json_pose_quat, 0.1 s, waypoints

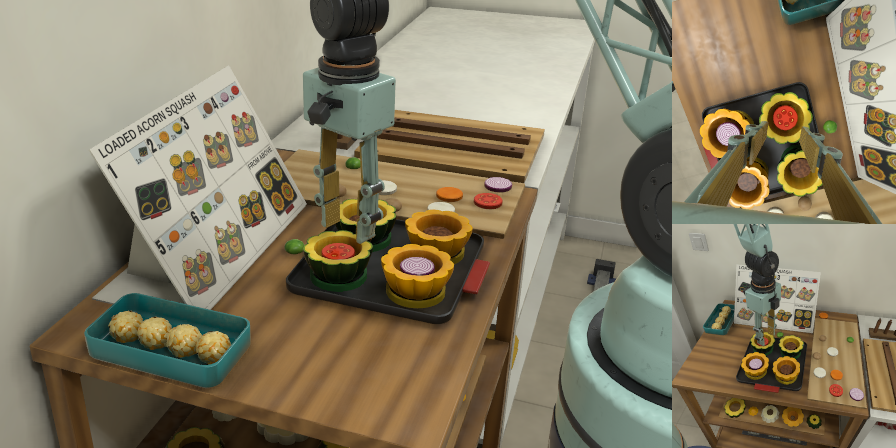R 330 -517 105, 0 0 -100, 67 -74 0, 65. Base. Camera 424 618 713, -6 -88 -48, -100 7 0
{"arm": {"position": [0.330, -0.517, 0.105], "rotation": [0.000, 0.934, 0.357, 0.000], "gripper": 0.065}, "base": [0.000, 0.000, 0.000]}

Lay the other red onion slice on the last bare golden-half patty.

{"arm": {"position": [0.276, -0.564, 0.110], "rotation": [-0.001, 0.934, 0.356, 0.002]}}
